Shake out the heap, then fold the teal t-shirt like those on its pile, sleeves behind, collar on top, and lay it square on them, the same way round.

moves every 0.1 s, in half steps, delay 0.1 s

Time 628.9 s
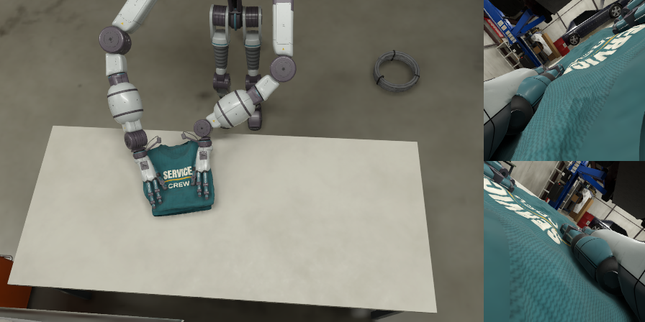C565 R384964431510593464525462411034t572628592i538676620m507689626e347867568 L440964441503593462493538592033t565370592i537322619m506311626e532886541

Lt501500500
Ri500500501 Li501500501
Lt501501500m500501501
Lt502501500i501501501
hold
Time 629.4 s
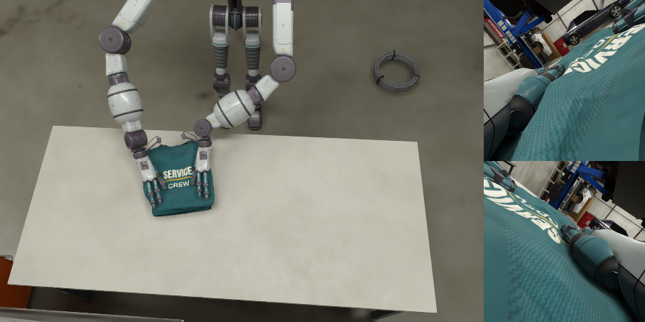C565 R384964431510593464525462411035t572628592i537678619m506689626e347867568 L440964441503593462493538592034t567370592i538322619m506310626e532886541

Lt499500500
Li500501500m500501500
Ri500499501 Lt501501500
Lt501500500
Lt499500500i499500501
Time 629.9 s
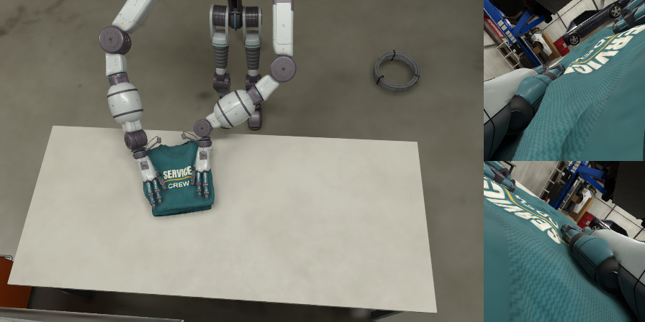C565 R384964431510593464525462411035t572628592i537677619m507689626e347867568 L440964441503593462493538592033t567371591i538323619m506311626e532886541

Rt500501499
Rm499500500 Lt499500500
Lt499500500
Lt499499501
Rt500500501
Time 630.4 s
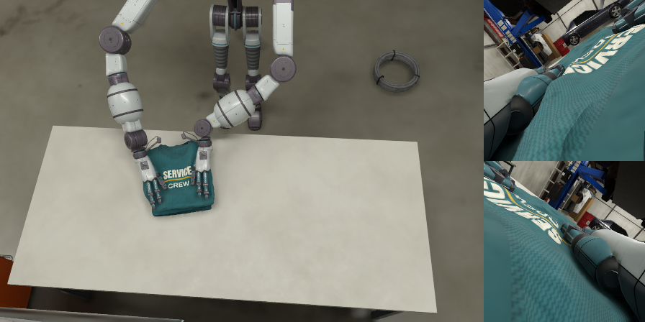C565 R384964431510593464525462411034t573629591i537677619m506690626e347867568 L440964441503593462493538592033t566370591i537323620m506311625e532886541

Lt497499501m499500501
Rt501499501 Lt499500500
Rt495502501m501500500 Lt498500500
Ri501499501 Lt501501500m500500501
R500504498t497501500 L500506500t503501500i501500500
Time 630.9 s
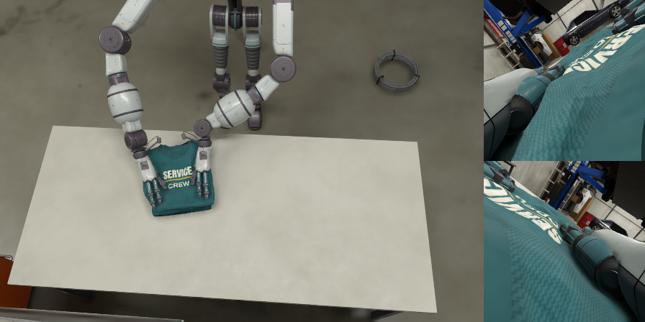C565 R384964431510593464525462411035t573628592i537677619m506690625e347867568 L440964441503592462493538592033t566370592i537323620m506310626e532886541

R500506498t497501500 Lt504501500
R500508500t501500500i500499501 L500506500m501499499
Rt501500500 L500506498t500501500m501498498
R500506500m500499501 Lt500501500
R500506498t501499500 L500506500t499500500
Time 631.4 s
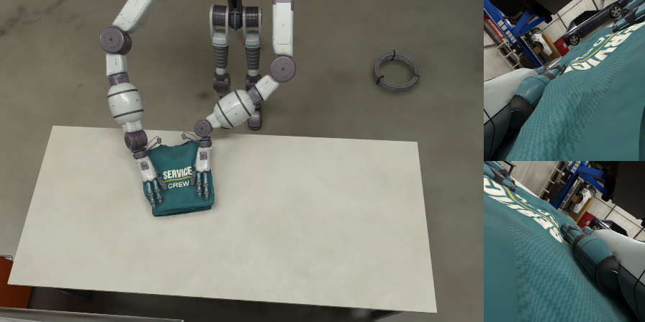C565 R384965431511593464525462411035t573628592i538677619m507690625e348868568 L440965441503592462493538592035t569371592i538323619m507308624e532887541

R500508500 L500506500i499500501m500501501
R500508500t500500501i499499501 Lt498499500m500502502
L500506498m500503502
R500506500m499499501 L500506498t499500500m500503502
R500508500t499500500 L500508500
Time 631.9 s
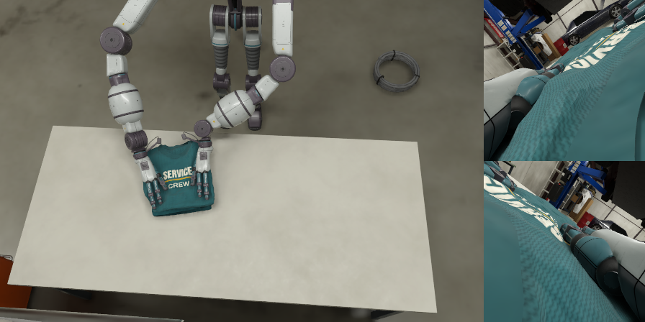C565 R384966431511592464525462411035t573628592i538678619m507690625e348868568 L440966441503592462493538592034t567370591i537322619m507310625e532887541

Ri500499502 Li500501500m499502502
Rt499500500 Lt499500500i500501500
R500508500 L500506498i500501499
Ri500498503 Lt498499501i500501499
Rm500499502 Li500501498m500501502
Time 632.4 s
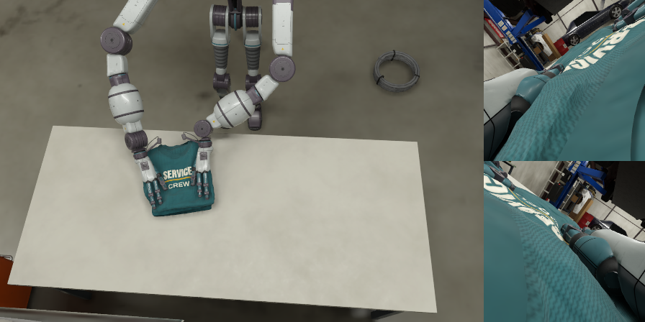C565 R384966431511592463525462411035t572628592i538678619m506690625e349868568 L440966441502592462493538592033t566371591i537324622m506311625e532887542

Ri500497503 Lt500500501
Ri500499501 Li501498494
Ri500499501 Lt501501500
Ri500497502m501498502 Li501500499
Lt500500501i500501500m501501502
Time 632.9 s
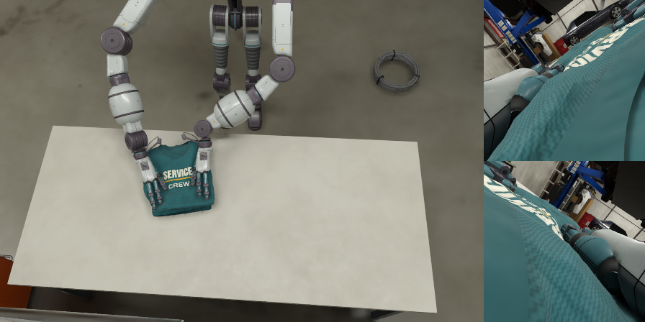C565 R384966431511592463525462411036t572628592i538678618m506690626e349869568 L440966441503592462493538592034t567370592i538322615m506310626e531887542

R500498500t501500500 L500496498t501501500
R500486498m500499501 L500484498i500501502
R500468498 L500466498i500500502m500502502
R500452498i499499502 L500450498504500499500i500501503
R500440500502498500500m500500499 L500442498t500499501i500502504m500500499e521472482
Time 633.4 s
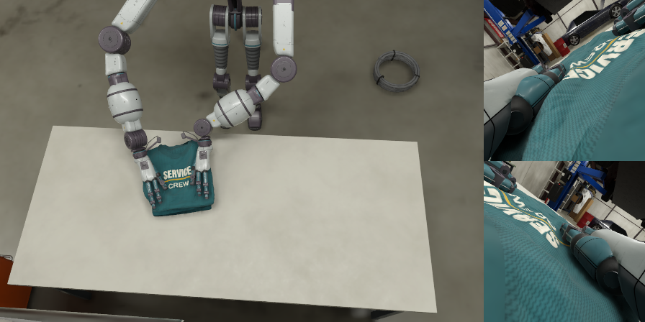C565 R384962431510593464525462411034t573628592i538675621m507688627e347867569 L439962441503593462493538592034t568371592i538323617m507312628e533887541

R500438500i500501499m500501499 L502440499t501499500m500499498e521472482
R499444504i501502498 L501444504t504501500i500500502e522476487
R498448510500500500500 L500446510500500500500i500498499e523482491
R493448519496500499500t499500500i500501499 L500448518496500499500i500499499e524486494
R487454530496500499500 L501452531496500499500
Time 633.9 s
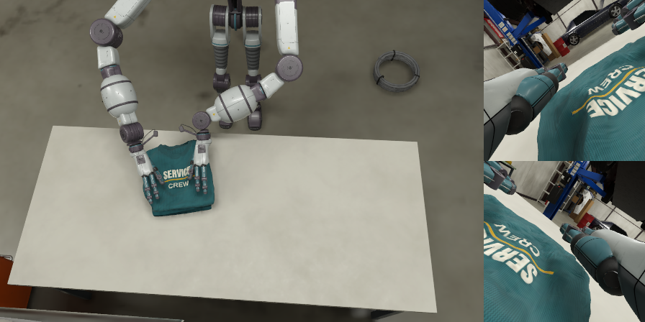C565 R383947432510593464526462411035t573628592i538677619m507689626e340859571 L440946441503593463493537592035t572372592i538323620m507311626e538881537

R483468543496500499500 L499466545496500499500
R482472547495500497500 L500472549496500499500
R481484553 L499482555496500499500e523504508
R478486554496500499500 L498486557496500499500e519504507
R480488555496500499500 L499486555496500499500e517506508
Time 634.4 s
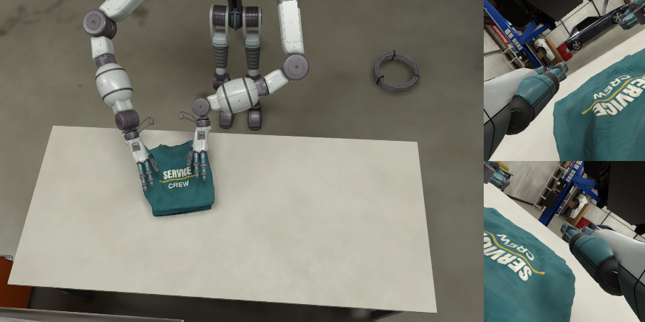C565 R379939443511591460525459413035t572628592i537677619m507689626e330861585 L440938454503591459494541591035t572372592i538323620m507311626e545881538

R482492557 L498490557498500500500e514510510
R482492555496498499500 L496490559498500500500e512510509
R480490555 L496490557498500500500e510510509
R480496557499500498500 L498494559499500498500e508512510
R482496555499500498500 L498496559499500498500e506512510
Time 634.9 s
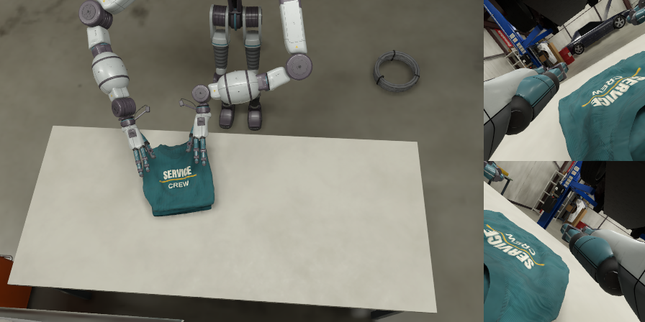C565 R375935455512590457526456414035t572628592i537677619m507689626e322863601 L439935467503590456494544590035t572372592i538323620m507311626e549883540

R482496555497500497500 L496494557496500499500e504512509
R482498557 L496496559e502514511
R482500557498500500500 L496498559498500500500e502514511
R480496555498500500500 L496496559e500512510
R482500557498500500500 L496498559498498500500e498514510
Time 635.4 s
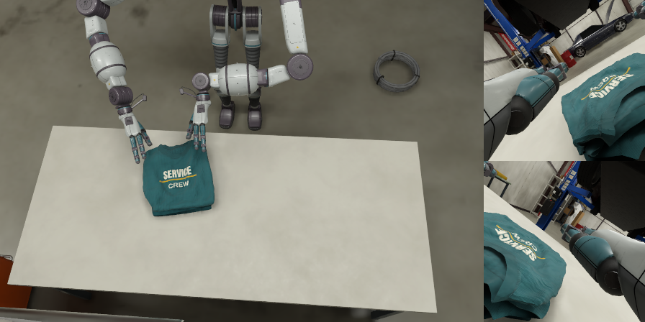C565 R370934470513588455525453415035t572628592i537677619m507689626e317863616 L439934482503589454494546588035t572372592i538323620m507311626e551886543

R482500557498500500500 L496500559e495516511
R482500557498500500500 L494498558499500498500e495516511
R482500557498500500500 L496498559499500498500e495516511
R486502550 L495500552498500500500e494514509
R489502538499500498500 L497502538
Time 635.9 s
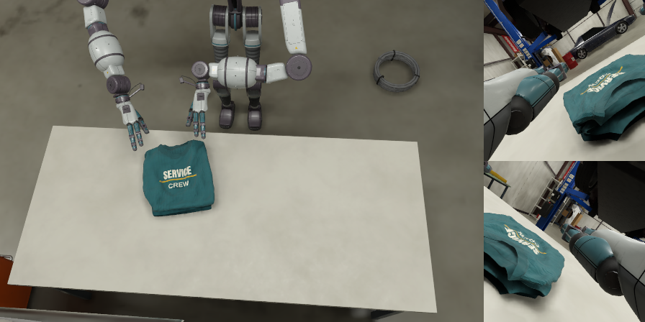C565 R366933484513587453525451416035t572628592i537677619m507689626e314862632 L438933497503588452494548587035t572372592i538323620m507311626e551890546

R493500519 L497500520
R498504508500500500500 L500502508
hold
hold
hold
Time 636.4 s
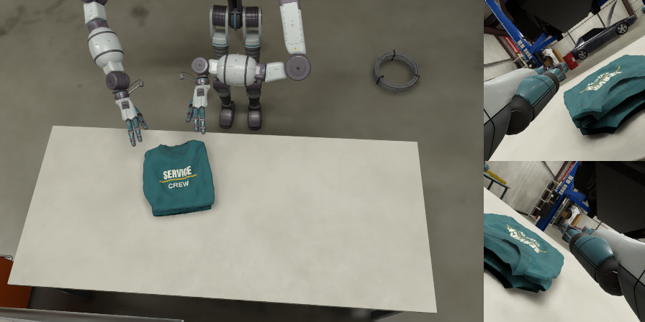C565 R364933489513587452524451417035t572628592i537677619m507689626e313862637 L437933502503587451494549587035t572372592i538323620m507311626e550891547

hold
hold
hold
L500502500
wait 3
R500488510502500500500 L509486504500506500500
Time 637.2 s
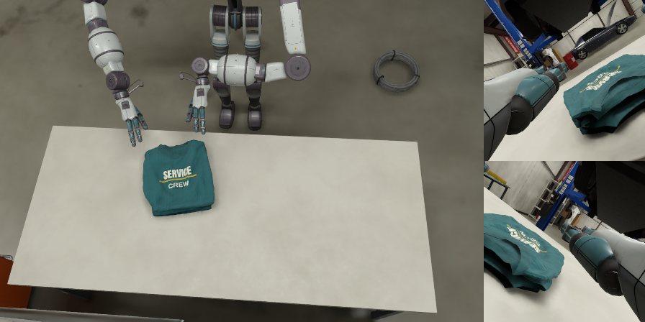C565 R364933489513587452524451417035t572628592i537677619m507689626e313862637 L437933502503587452494549587035t572372592i538323620m507311626e550892547

R502474519502502500500 L518472509502512499500
R503454530504504501500 L532454514502520499500e563462489
R507448539504504501500 L539446518504524499500e577452490
R507438541504504501500 L543438519506526501500e586446492
R506442543506504501500 L542440521506526501500e587444497
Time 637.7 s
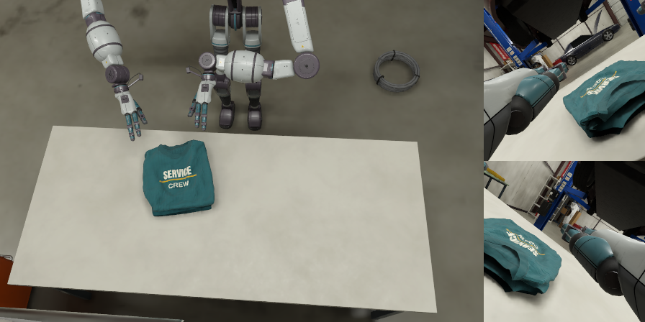C565 R365927494512588454523452415035t572628592i537677619m507689626e310856642 L441927504499588452503548588035t572372592i538323620m507311626e561885546

R504442542506504501500 L542442521506528499500
R503440540506504501500 L541440516506528499500
R503440540506504501500 L541440516506526499500
R505442538506504501500e481390503 L539442518506526499500e580436509
R506452532504504501500e486386490 L532452514504522501500e566442508
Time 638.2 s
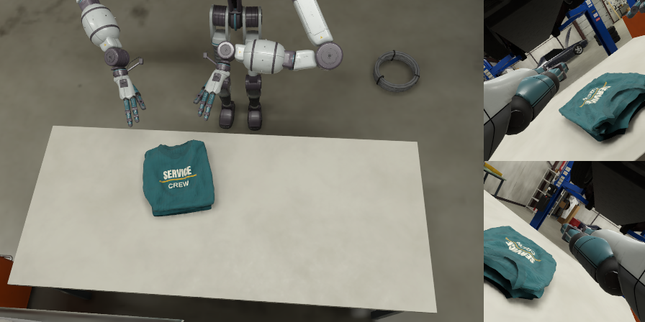C565 R366910505509590457520456412035t572628592i537677619m507689626e305838648 L453910510488590459526543586035t572372592i538323620m507311626e583871546

R503466521e492398484 L522466510504514501500e547456509
R502486511 L511486505504506501500
R497494503
hold
hold
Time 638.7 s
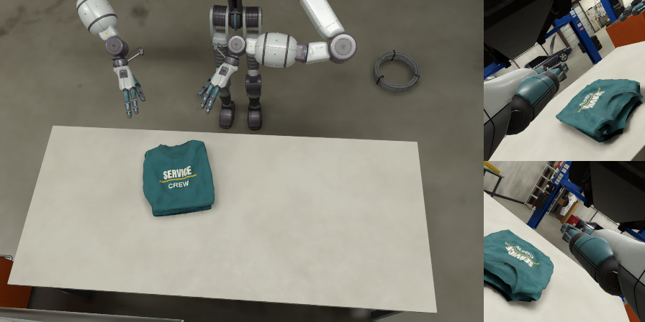C565 R367903511508591459519458411035t572628592i537677619m507689626e303818646 L458903513483591463536541584035t572372592i538323620m507311626e593862548

hold
hold
L502500499
L502500499
hold
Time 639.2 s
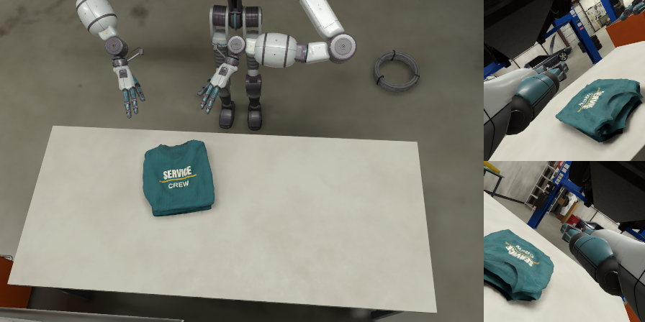C565 R367903511508591459519458411035t572628592i537677619m507689626e303818646 L457903512483591463536541584035t572372592i538323620m507311626e593862548

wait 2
Lt513509505i498506507m500502503
Lt528539525i496518518m499516514
Lt517575546i494536528m499529521
Lt475603556i494537525m499546523
Lt427603537i496524514m500541515
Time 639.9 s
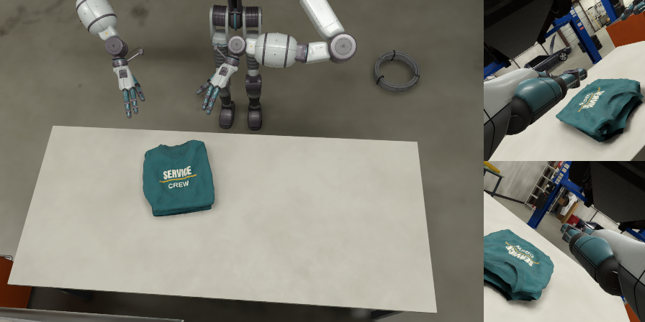C565 R367903511508591459519458411035t572628592i537677619m507689626e303818646 L458903512483591463536541584053t597408616i534341638m506327640e593862548

Lt437567516i498515507m500527507
Lt459534499m500512502
Lt486514496m500504500
Ri500500501 Lt492507498
Rt513491505i499494507m500497503
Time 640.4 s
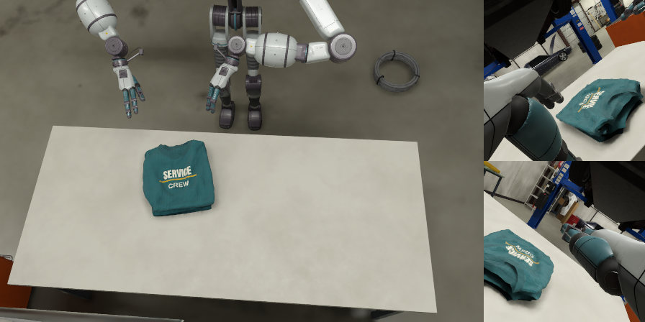C565 R367903511508591459519458411035t572628592i537677619m507689626e303818646 L458903512483591463536541584119t526510653i530370653m506369655e594862548

Rt528461525i496481519m499485514
Rt517425547i494470525m499469522
Rt476397556i494461526m499454523
Rt429396538i496472516m500458514
Rt436436516i498482508m500473505
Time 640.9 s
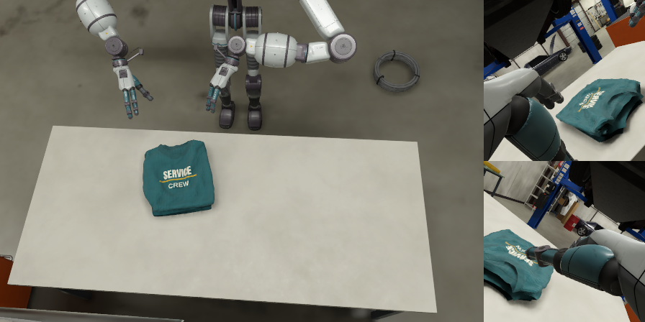C565 R367903511508591459519458411074t592558638i532648645m506657649e303818646 L458903512483591463536541584119t522514652i530370654m506370654e593862548

Rt458465499m500489501
Rt483486496
hold
hold
hold
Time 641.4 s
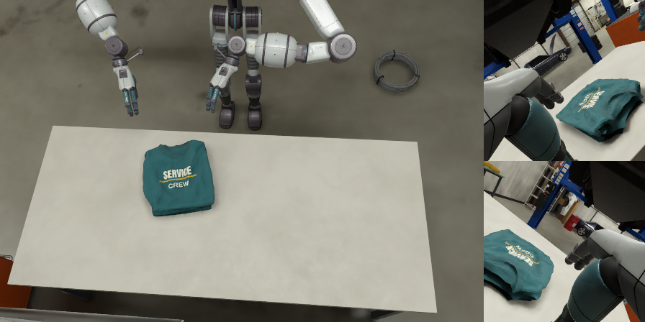C565 R367903511508591459519458411119t523488652i530629653m506631654e303818646 L458903512483591463536541584119t522514652i530370654m506370654e593862548

hold
hold
hold
hold
hold
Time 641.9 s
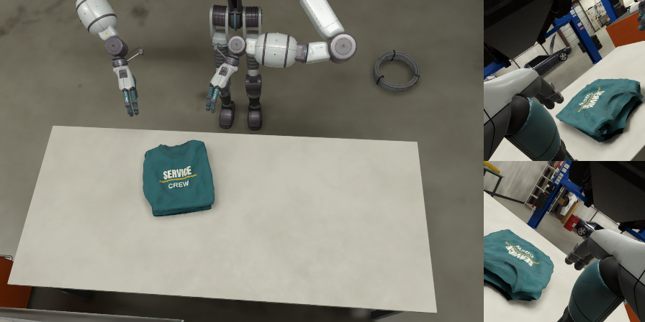C565 R367903511508591459519458411119t522487652i530629653m506631654e303818646 L458903512483591463536541584119t522514652i530370654m506370654e593862548

hold
hold
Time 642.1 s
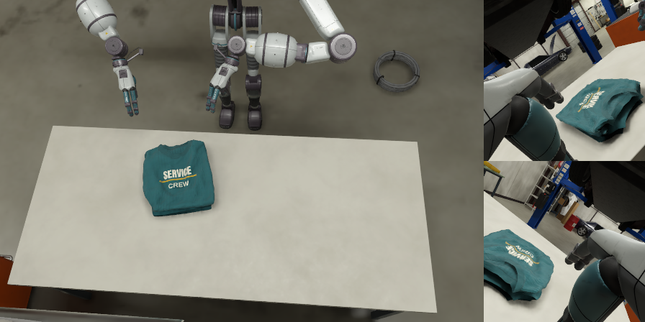C565 R367903511508591459519458411119t522487652i530629653m506631654e303818646 L458903512483591463536541584119t522514652i530370654m506370654e593862548

hold
hold
hold
hold
hold
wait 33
done
